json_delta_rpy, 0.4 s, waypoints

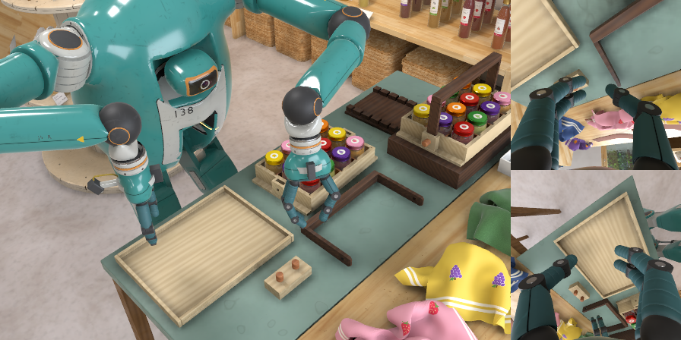R 357 -296 962, 1 1 -100, -86 50 0, 54, tips 0 -36 145, 12 35 147, -12 35 146. L 529 -33 899, 23 -17 -96, 58 82 0, 28, tips 0 23 146, 12 -22 147, -12 -22 146. Base. Camera 1071 -615 1711, -59 48 -65, 69 72 -8

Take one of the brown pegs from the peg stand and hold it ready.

{"right": {"position": {"x": -0.3, "y": 0.7, "z": 0.4}, "thumb": {"thumb_x": 0.0, "thumb_y": 0.1, "thumb_z": 0.0}, "index": {"index_x": 0.0, "index_y": -0.1, "index_z": 0.0}, "middle": {"middle_x": 0.0, "middle_y": 0.3, "middle_z": 0.0}}, "left": {"position": {"x": -0.3, "y": 0.6, "z": 0.2}, "thumb": {"thumb_x": 0.0, "thumb_y": 0.1, "thumb_z": 0.0}, "index": {"index_x": 0.0, "index_y": 0.4, "index_z": -0.1}, "middle": {"middle_x": 0.0, "middle_y": 0.1, "middle_z": 0.7}}, "base": {"forward": 8.0, "left": -49.6, "turn_left": 0.3}}
